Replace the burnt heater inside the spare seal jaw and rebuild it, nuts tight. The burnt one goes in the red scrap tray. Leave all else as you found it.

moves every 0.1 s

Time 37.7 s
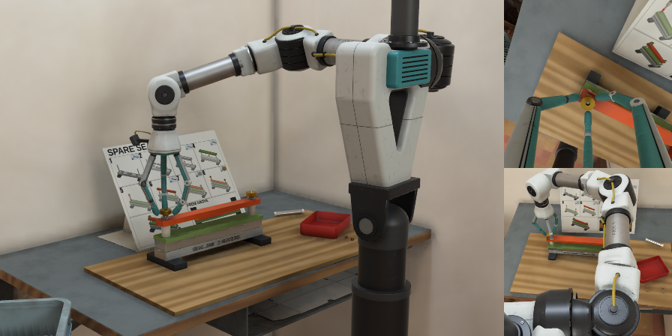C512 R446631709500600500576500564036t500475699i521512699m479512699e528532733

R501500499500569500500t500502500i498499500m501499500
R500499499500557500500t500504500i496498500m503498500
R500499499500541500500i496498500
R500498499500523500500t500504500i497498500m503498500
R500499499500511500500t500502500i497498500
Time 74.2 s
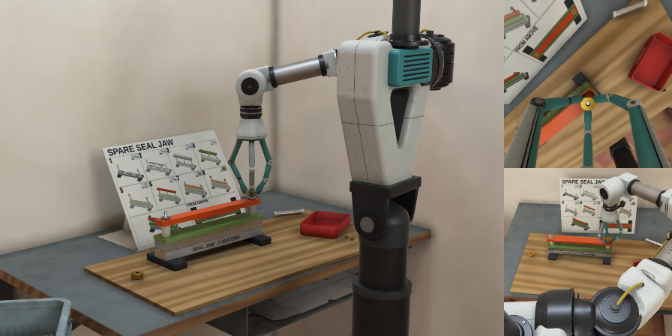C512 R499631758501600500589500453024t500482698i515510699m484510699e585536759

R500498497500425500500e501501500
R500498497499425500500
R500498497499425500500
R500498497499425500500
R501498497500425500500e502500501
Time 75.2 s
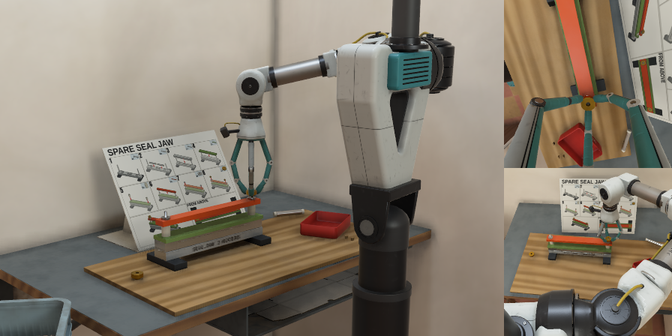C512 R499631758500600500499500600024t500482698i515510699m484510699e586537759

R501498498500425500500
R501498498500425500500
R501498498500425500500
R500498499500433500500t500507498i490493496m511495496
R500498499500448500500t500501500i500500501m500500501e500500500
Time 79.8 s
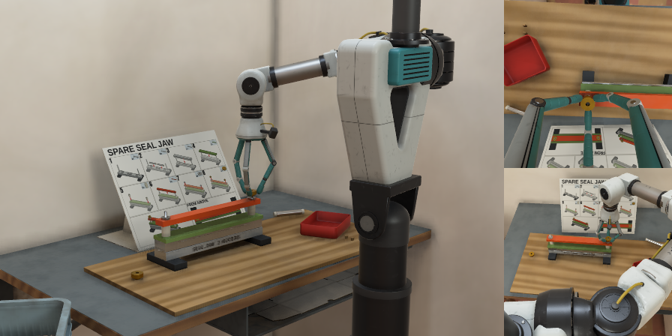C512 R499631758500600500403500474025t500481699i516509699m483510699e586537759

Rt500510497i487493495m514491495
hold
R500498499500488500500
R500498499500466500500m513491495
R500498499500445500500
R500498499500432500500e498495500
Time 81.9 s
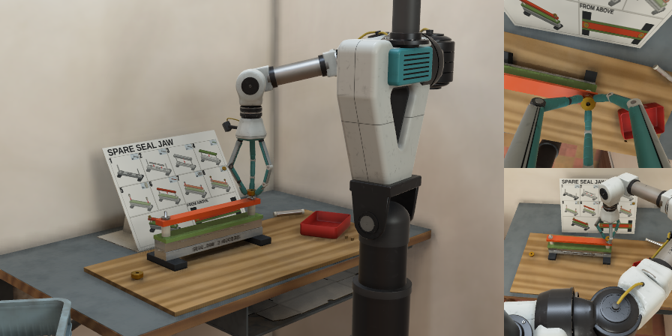C512 R499631758500600501585499552024t500482698i516509699m484510699e585537759

R500498497499425500500
R501498498499425500500m518488493
R501498498500426500500e501501500
R501498498500426500500
R501498498500426500500t500508498i487491495m512492495
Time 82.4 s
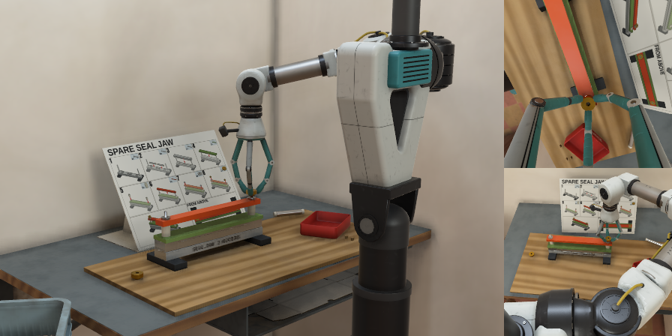C512 R499631758500600500500500600024t500482698i516509699m484510699e586537759

R501499498500425500500t500510497i485490494m514490494
R501499498500425500500t500512497i483488493m517489493e500501500
R501499498500425500500t500514496i481487492m520488492
R501498498500425500500t500509498i488491495m513492495
R501498498500438500500t500511497i485491494m515491494
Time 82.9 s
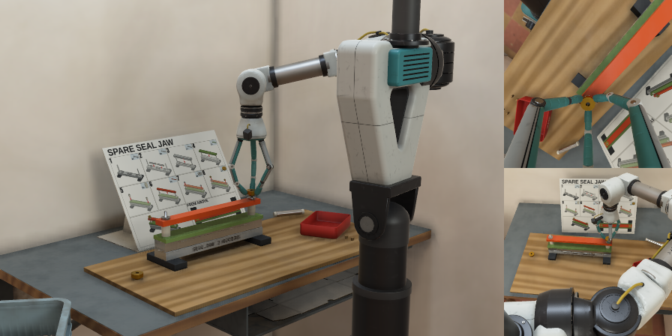C512 R499631758500600500414500552024t500482699i516508699m484510699e586537759

R500496499500460500500t500512496i483490493m517489493
Rt500514495i481488492m519488492
R500496498500493500500
Rt500509498i487492496m512492496
hold
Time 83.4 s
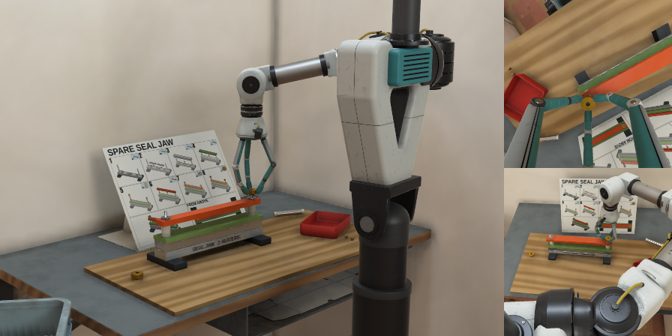C512 R499630757500600500404500528024t500481699i516508699m484510699e586537759

hold
Ri487493495
R501497499
R501493499500502500500
R501487499500504500500
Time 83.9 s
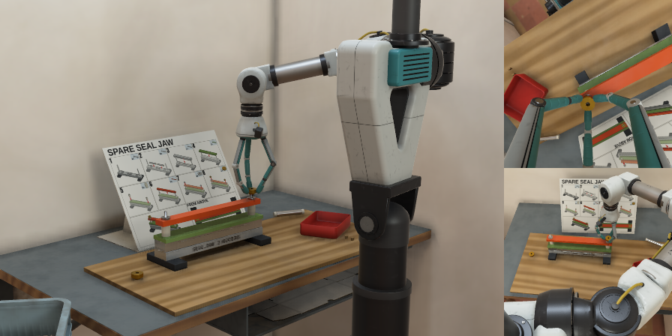C512 R499629758500600500404500529024t500482699i515509699m483510699e586537759

R501480498500508500500
R502477497500512500500
R508483496500516500500
R517494494500518499500
R529509491500520499500
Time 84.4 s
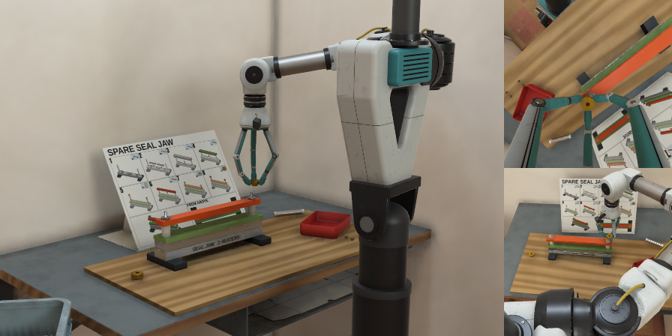C512 R502624757500600500411500546024t500481699i515509699m483509699e589534759

R540521487500520499500
R549533485500521500500e542509499
R553540483500521500500e546509498
R549550484500521500500
R541557486500521500500
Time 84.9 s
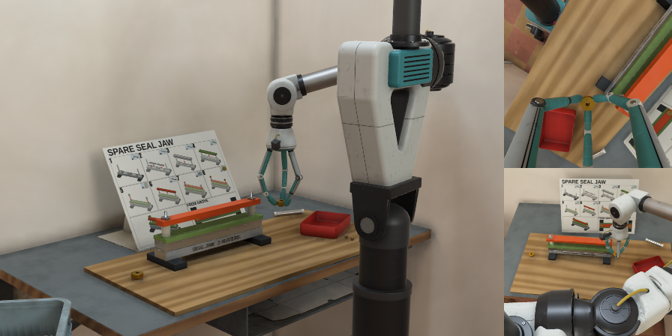C512 R519636752500600500426500567024t500481699i515509699m483509699e604538759

R528558490500520500500
R517554494500520500500
R509542496500518500500t500510497i488492495m513492495
R503530497500516500500
R501516498500511500500
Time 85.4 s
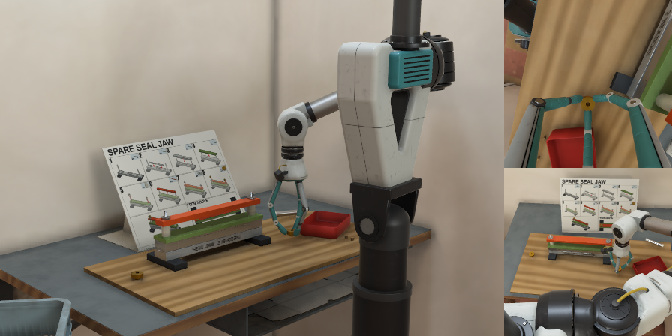C512 R527657750501600500448501585024t500481699i516508699m483509699e606545758

hold
R500501499
R500499499501501500500
hold
hold
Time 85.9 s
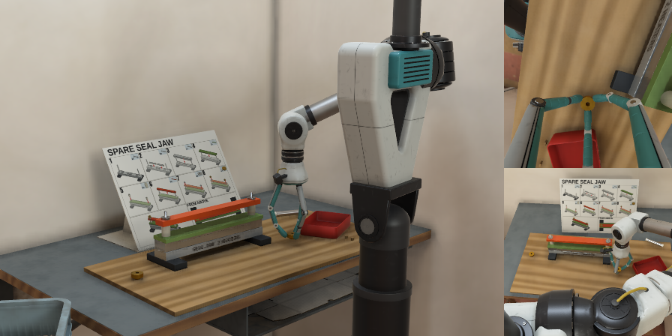C512 R527659750501600500451500587024t500481699i516508699m484509699e606546758

hold
hold
R500502498
R500505499
R500509499
R501509499t500507498i491494497m510494497
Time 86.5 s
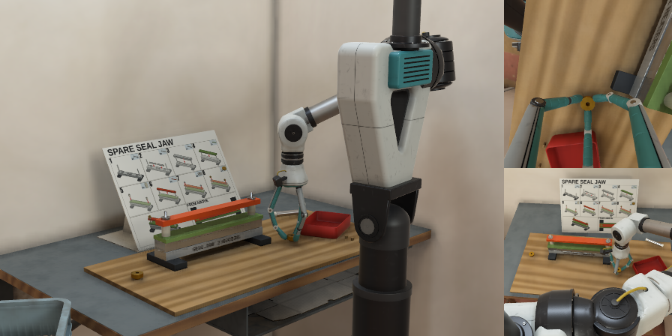C512 R527660750501600500451500587024t500481699i516508699m484509699e605547758

R501507499t500503499i497498499m503498499
Rt500499500i501500500m499500500
Rt500499500i501501500m499501500
Rt500498500i501501500m499501500
Rt500498500i502501500m498501500
Rt500495500i505503500m496502500
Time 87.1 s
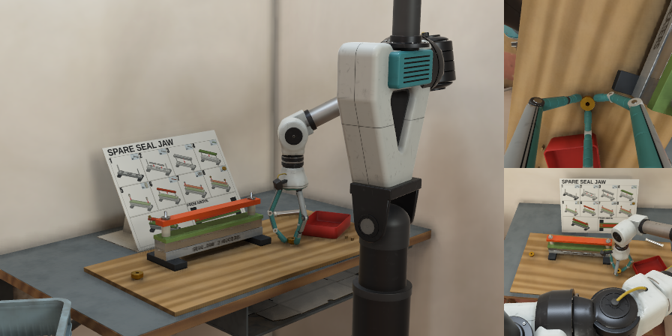C512 R527662750501600500451500587030t500478699i518510699m481511699e605548758

Ri505503500m496502500
Rt500497500
hold
Rt500499500i501501500m499501500
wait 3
R500493498500501500500
R500486498500503500500t500496500i503502500m497502500
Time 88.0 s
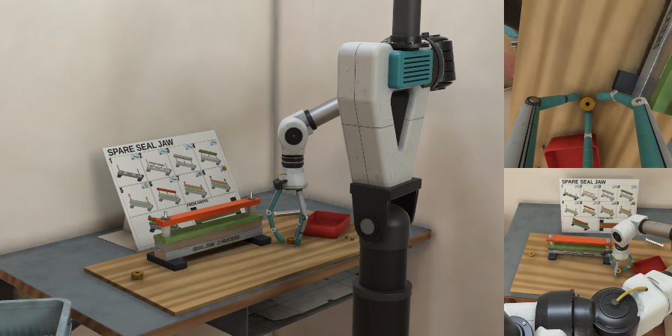C512 R527662750501600500451500587041t500473699i524513699m477514699e605548758

R500474498500508500500t500491500i508505500m492504500
R500462498500513500500
R500449498500517500500e515482499
R498439498500519500500e515478499
R490435495500520500500e506477501
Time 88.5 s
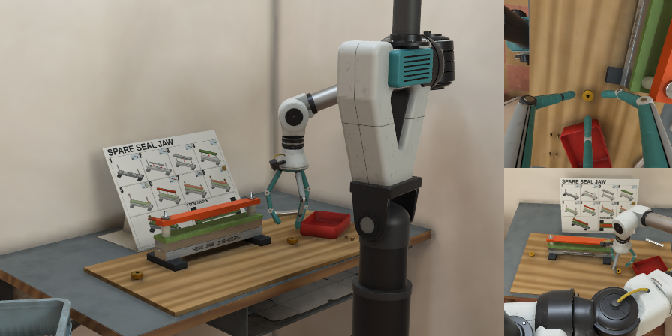C512 R527647750500600500467500594059t500464699i531518699m469518699e609542758

R480438492500521500500
R464449485500521500500
R450461481500522499500
R440475477500523499500
R434484475500523499500
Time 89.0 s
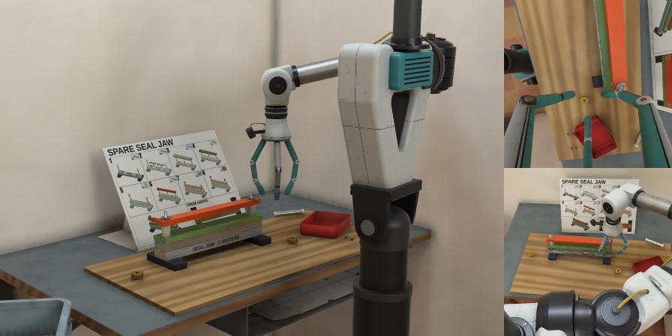C512 R515629746500600500493500600059t500464699i531518699m469518699e598536759

R432489474500523500500
R432491474500522501500
R434492474500522501500
R437493476500522501500e439498486
R446497479501521501500e449499486
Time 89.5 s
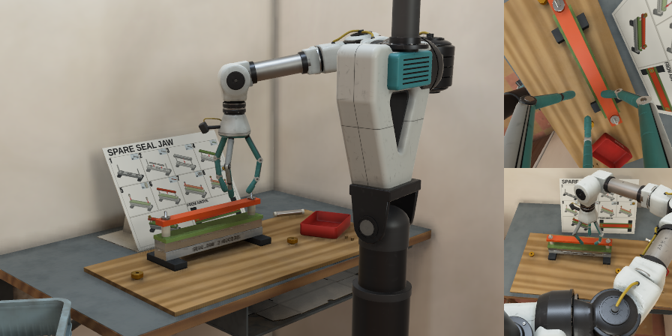C512 R486625735501600499527500596059t500464699i531518699m469518699e571536756

R457503483501520501500
R473509488501519501500
R485511493500521501500
R494509497500533501500
R499505498500547500500
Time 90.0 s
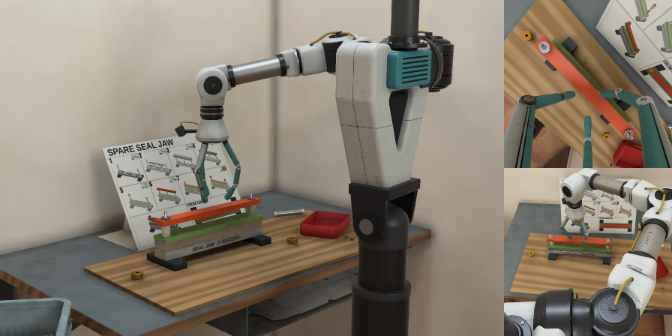C512 R474627731500600500551500586059t500464699i531518699m469518699e559537753

R500502499500559500500
R500500499501564500500
R500499498501566500500
R500499498501567500500e501498500
R500499498500567500500
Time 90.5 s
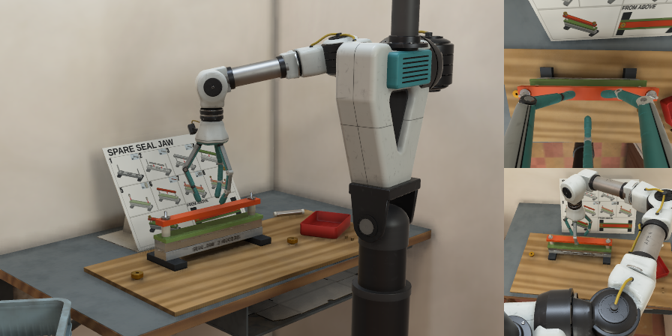C512 R474629731500600500599500514059t500464699i531518699m469518699e559538752

R500499499500567500500
R500499499500567500500
R500498499500564500500
R501498499500547500500
R501499498500527500500
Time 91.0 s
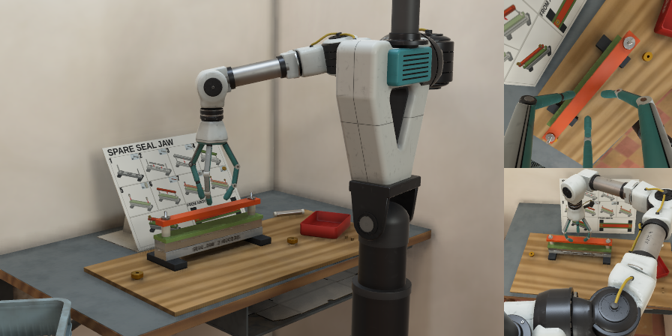C512 R474628731500600500574500433059t500464699i531518699m469518699e559538752

hold
R500499498
hold
hold
R500503499
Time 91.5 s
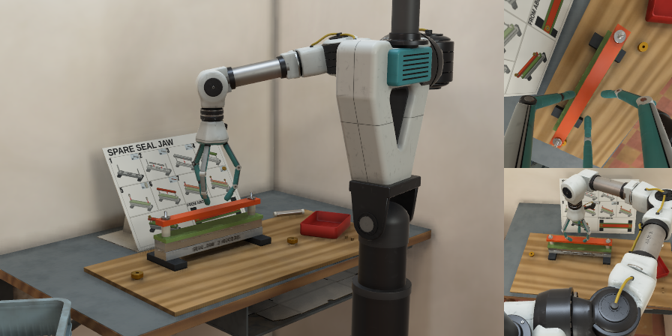C512 R474629731500600500568500426059t500464699i531518699m469518699e559538752

R500509499
R500516499
R500519498
R500519498
R501516498501500500500
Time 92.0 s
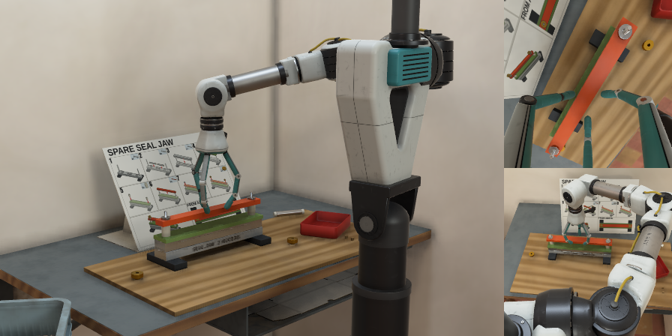C512 R474635731500600500568500427059t500464699i531518699m469518699e558541752

R501510499
hold
hold
Rt500502500i498499500m502499500
Rt500508500i493496500m507496500
Rt500512500i490494500m510495500
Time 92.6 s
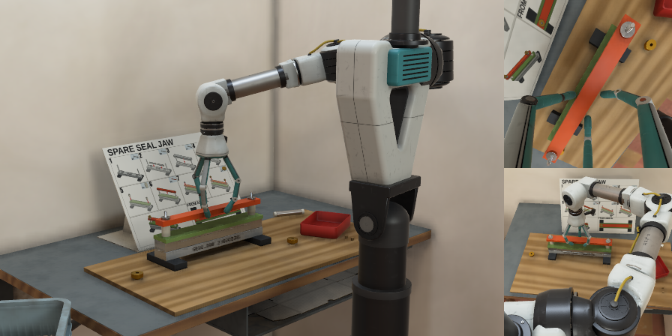C512 R474637731500600500568500427053t500468699i529517699m471516699e558542752

Rt500506500i495497500m505498500
Rt500503499i497498499m503498499
Rt500509497i489493496m511493496
Rt500517495i480488493m520488493
Rt500518494i484489494m516489494
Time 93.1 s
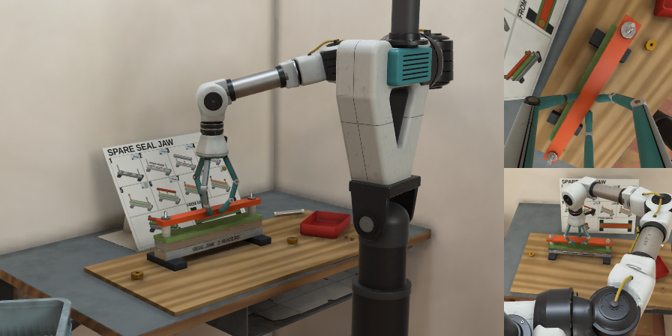C512 R474637731500600500568500427032t500472699i515512697m485512697e558542752

Rt500524493i488487495m512487495
Ri493487497m507486497
R500498498t500522495i494486497m506485497
Ri494485497
Rt500522494i494484496m505484496
hold
Ri495484496m504483496
R500496499i496483496
R500491499e501495501
R500484499i497483496m503483496e503491502
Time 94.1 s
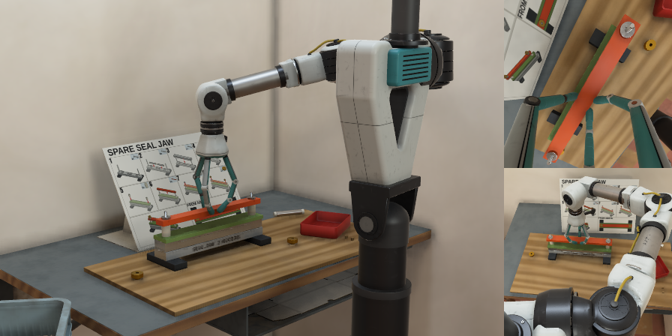C512 R474637732500600500568500427028t500471699i513510697m488510697e558542752

R500477498i498483497m502483497e503489502
R500473498e503488502
R500470498t500524493i499483497m501483497e504487502
R501470498500501500500e504487502
R502469498500502500500e505487502
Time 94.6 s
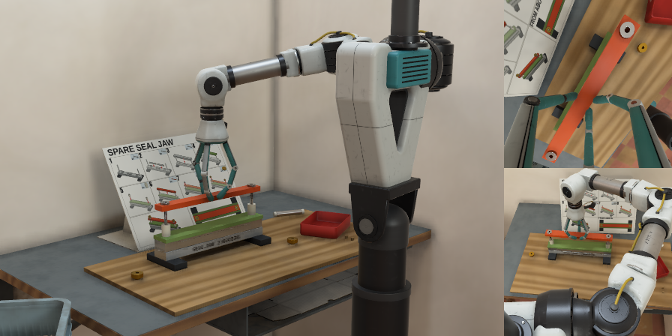C512 R474627732500600500567500426028t500471699i513509697m488509697e559537753

R507475496500504500500e507488503
R515484493500506500500e514492505
R527496490500509500500
R540504487500510500500
R550511484500511500500
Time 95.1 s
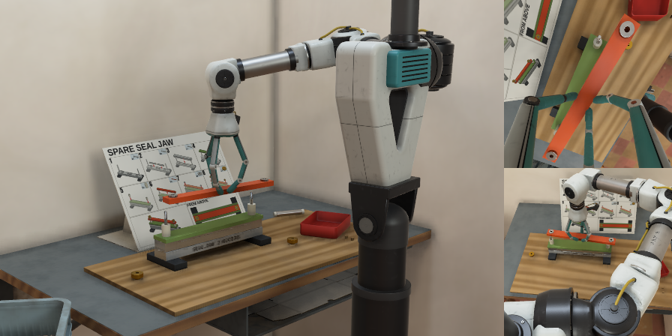C512 R483623729500600500560500420028t500470699i513509697m488509697e565534755

R557518481500511499500
R557528481500512499500
R551540483500511499500
R538550487500510500500
R524558491500507500500e510526500
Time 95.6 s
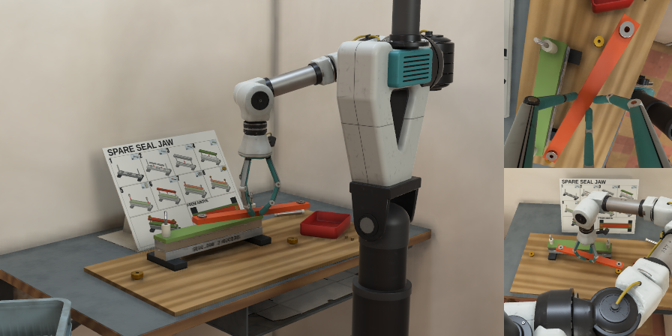C512 R503638723500600500547500412028t500470699i513509697m488509697e579539758

R513559495500505500500e501526498
R505554496e495524497
R502543498
R501530498
R501518499
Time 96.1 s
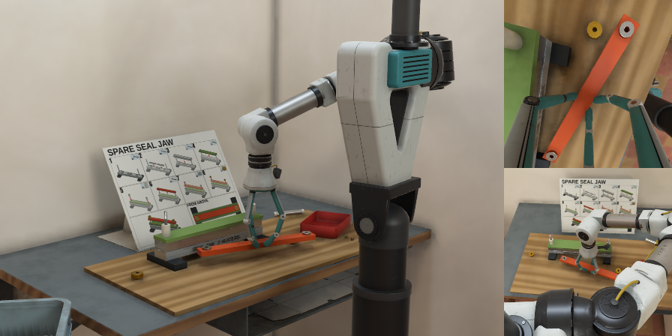C512 R505657722500600500544500410028t500470699i513509697m488509697e578548757

R501509498
hold
R500499498
hold
hold
R500501499
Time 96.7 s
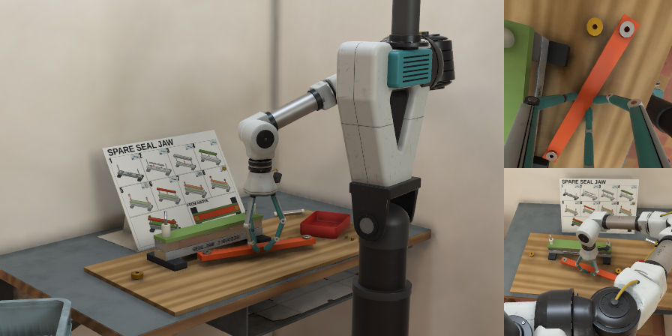C512 R505659722500600500544500410028t500470699i513509697m488509697e578550757

R500504499
R500508498
R500509498t500519495i499489498m501488498
Rt500507498i500496499m500496499
R500501499t500499500i501500500m499500500
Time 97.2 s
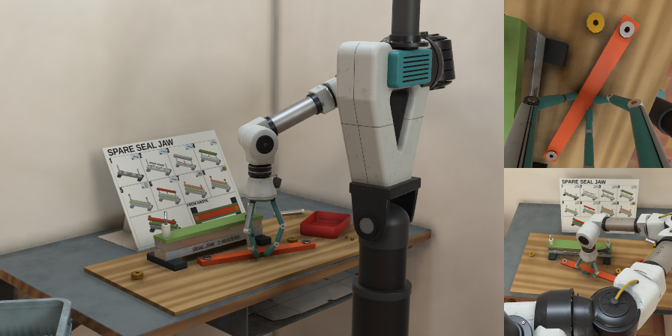C512 R505663722500600500544500410029t500470699i513510697m488510697e577551756

Rt500499500i501500500m499500500
Rt500499500i502500500m498500500
R500498499500500499500t500498500i503501500m497501500
Rt500495500i508503501m492503501
Rt500492500i516507501m483507501
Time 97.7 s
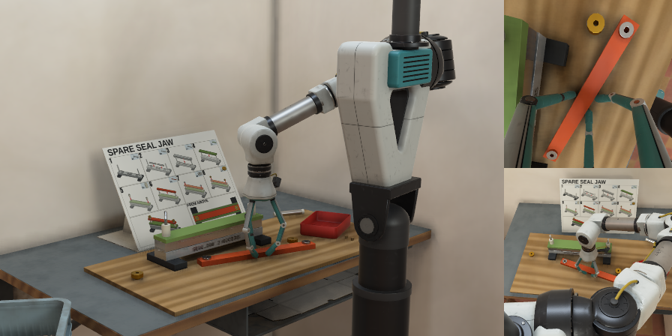C512 R505662722501600500544500410043t500464699i520513698m481513698e577551756

Rt500496500i513506501m486506501
Rt500500501m492503501
R501496498t500503500i502501501m498501501
R501491498t500503500i501500501
R500482498500498500500t500495500i507503501m494504501
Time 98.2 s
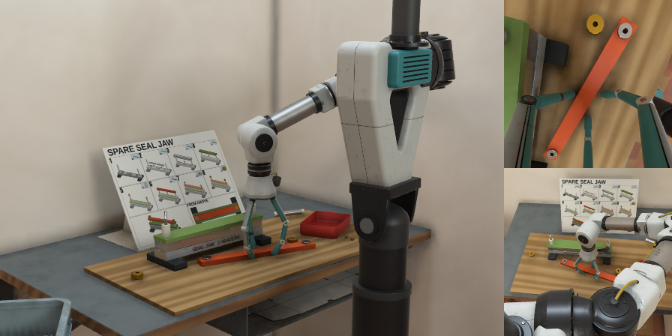C512 R505661722501600500544499410060t500463700i531518699m469518699e577551756

R500471499500496500500t500488500i511506500m489506500
R500459499500495501500t500487500i512507500m488507500
R500447499500494500500t500492500e511472505
R497441499500493500500
R490441501501492500500
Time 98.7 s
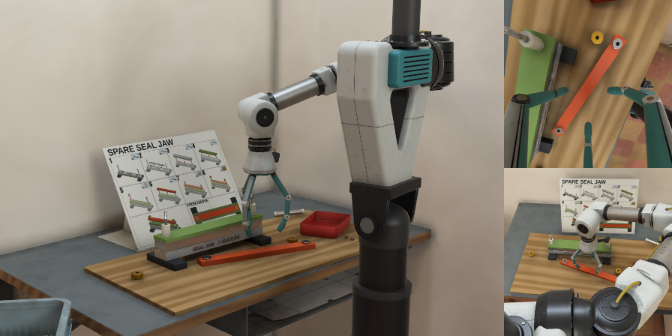C512 R505646722500600500550500413089t500449700i544525700m456526700e580543758

R479452504500492500500
R467468507500492500500
R455486511500492499500
R446501514500492500500
R445511514500492500500
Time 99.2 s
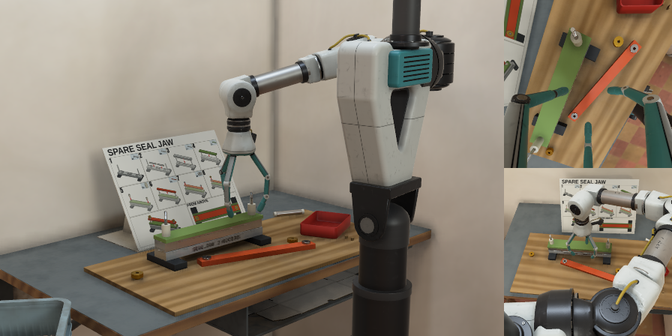C512 R489635726501600500560499420089t500449700i544525700m456526700e571538756

R450514513500493501500
R460512510501493501500
R471509507501494501500
R482505504501495501500
R491502502
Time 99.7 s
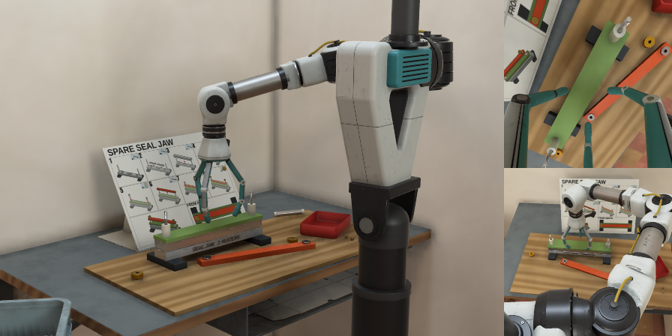C512 R476639730501600500567499425089t500449700i544525700m456526700e559542752

hold
hold
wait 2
R500504499
R500508499
R501515499
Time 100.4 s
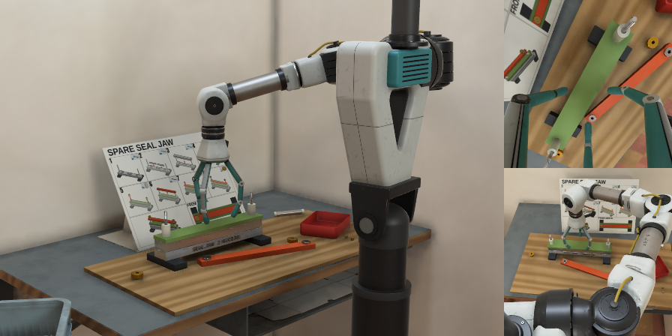C512 R475640731500600500567500426089t500449700i544525700m456526700e558543752

R500518498
R500518498
R500515498
hold
R500504499
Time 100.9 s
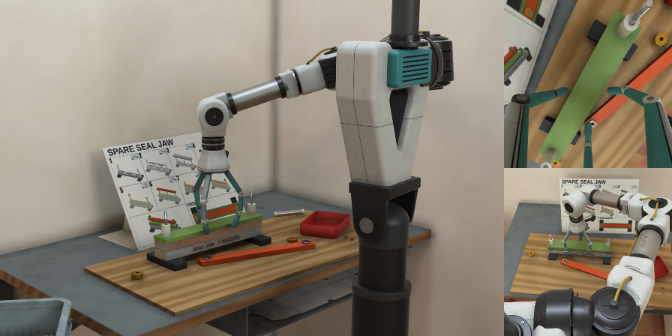C512 R475647731500600500567500426089t500449700i544525700m456526700e557547751

hold
Rt500503500i498499500m502498500
Rt500508500i493496500m507496500
Rt500512500i490494500m510494500
Rt500512500i490494500m510494500
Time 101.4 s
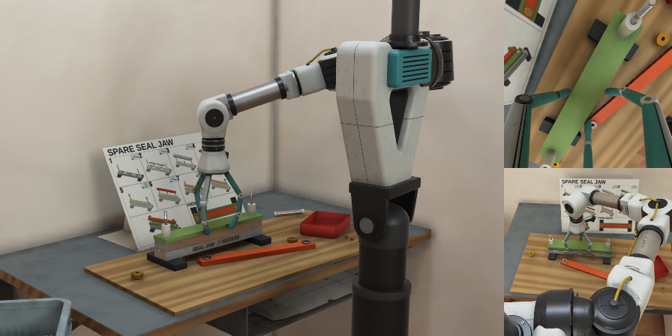C512 R475648731500600500567500426075t500456700i538522700m463522700e557547751

Rt500501500i496498500m504498500
Rt500508498i492495498m508494498
Rt500517496i483489496m517488496
Rt500524495i478485494m523485494
R501498498t500524495i484486495m518485495
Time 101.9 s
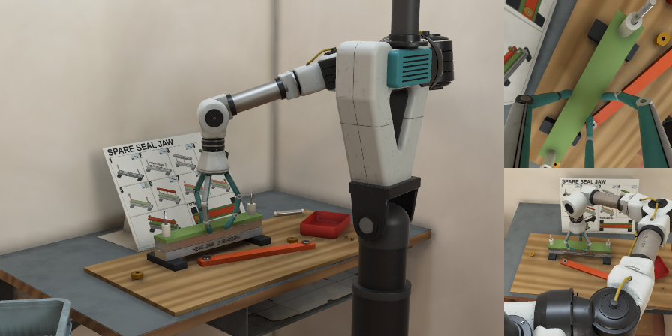C512 R475648731500600500567500426058t500458699i525519698m475519698e557547751

Ri490485496m511484496
Rt500522496i492484497m507484497
Ri492483497m507483497
Ri493483496m506482496
hold
Ri494482496m505482496
hold
Ri495482497m504482497
R500497499
Ri497482497m503482497
hold
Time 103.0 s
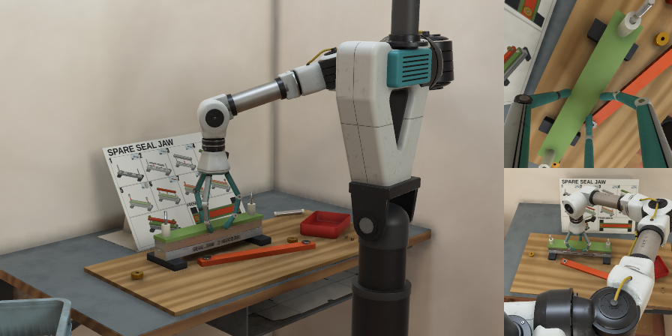C512 R475648731500600500567500426057t500456699i525517698m475517698e557547751

Ri498482497m502482497
hold
hold
R500492499e501495501
R500486499e500492501
R500478499e501487502
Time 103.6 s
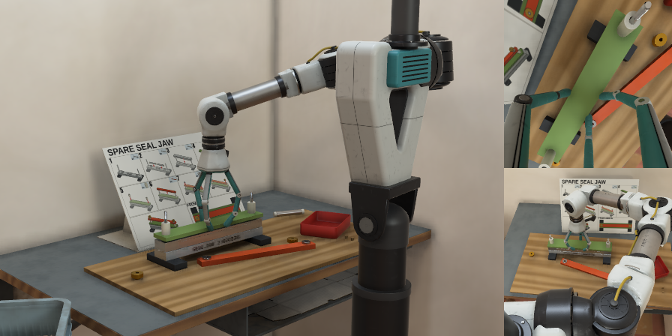C512 R475646731500600500568500426057t500455699i526516698m475516698e557546751

R500473498
R500469499
R500468499
R500468499
R500469498
